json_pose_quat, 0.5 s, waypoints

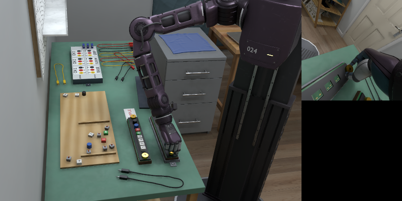R 325 -183 44, 0 0 -100, 37 93 0, 9, tips 12 24 104, 13 55 105, 6 37 56, -8 34 51, -18 33 46. Base. Camera 1223 225 896, -73 -42 -54, -54 84 7
{"arm": {"position": [0.325, -0.183, 0.044], "rotation": [0.001, -0.191, -0.982, 0.000], "gripper": 0.009, "thumb": [0.012, 0.024, 0.104], "index": [0.013, 0.055, 0.105], "middle": [0.006, 0.037, 0.056], "ring": [-0.008, 0.034, 0.051], "little": [-0.018, 0.033, 0.046]}, "base": [0.000, 0.000, 0.000]}

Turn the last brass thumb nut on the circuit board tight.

{"arm": {"position": [0.325, -0.183, 0.045], "rotation": [0.001, -0.575, -0.818, 0.001], "gripper": 0.000, "thumb": [0.015, 0.038, 0.100], "index": [0.015, 0.042, 0.101], "middle": [0.006, 0.037, 0.053], "ring": [-0.008, 0.034, 0.048], "little": [-0.018, 0.034, 0.044]}}
